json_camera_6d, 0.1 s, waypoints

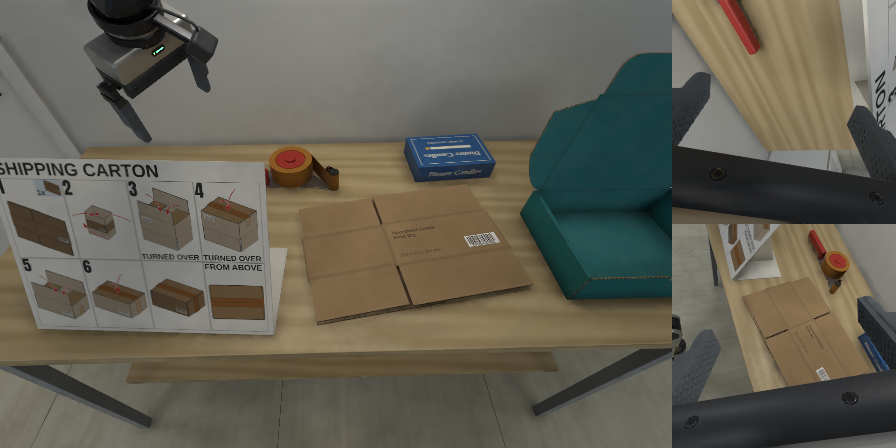R 300 -79 182, -74 7 67, 16 -95 28, 110. L -238 -172 477, -12 39 91, -54 74 -39, 110. Base. Head 0 49. Camera 563, 0 -66 -75
{"right": {"position": [0.300, -0.079, 0.182], "rotation": [-0.652, -0.312, -0.691, 0.158, -0.947, 0.280], "gripper": 0.110}, "left": {"position": [-0.238, -0.172, 0.477], "rotation": [0.831, 0.542, -0.126, -0.544, 0.745, -0.387], "gripper": 0.110}, "base": [0.000, 0.000, 0.000], "head": [0.001, 0.849]}

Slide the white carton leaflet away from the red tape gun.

{"right": {"position": [0.300, -0.079, 0.182], "rotation": [-0.652, -0.312, -0.691, 0.157, -0.947, 0.280], "gripper": 0.110}, "left": {"position": [-0.264, -0.155, 0.460], "rotation": [0.904, 0.424, -0.045, -0.375, 0.738, -0.561], "gripper": 0.110}, "base": [0.000, 0.000, 0.000], "head": [-0.004, 0.839]}
